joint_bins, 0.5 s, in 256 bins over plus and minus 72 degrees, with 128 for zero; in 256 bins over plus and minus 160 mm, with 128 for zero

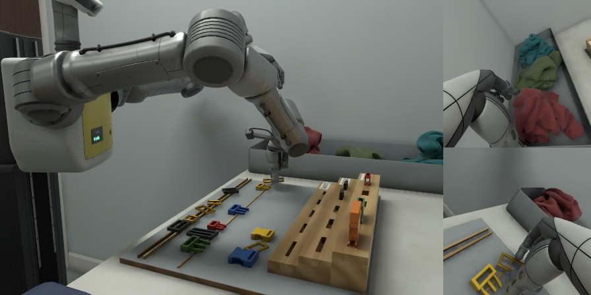R joints 98 40 -115 88 -18 24 107, 608 47 31, 0 9 -100, 8 99 9, 9, tips 17 32 122, 18 67 124, 7 47 73, -10 44 65. L joints 61 73 -22 124 75 -100 56, 592 326 293, 0 0 -100, -100 0 0, 104, tips 9 10 133, 25 -112 135, 6 -113 135, -11 -113 131. Torso joints 592. Base. Camera 490 -987 329, -3 98 -19, 100 3 0

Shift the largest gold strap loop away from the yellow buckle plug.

130 122 134 135 117 141 107 0 128 128 128 128 128 128 128 129 126 127 130 126 128 128 128 128 128 128 128 255 128 128 128 128 128 128 128 128 128 128 128 128 128 128 128 128
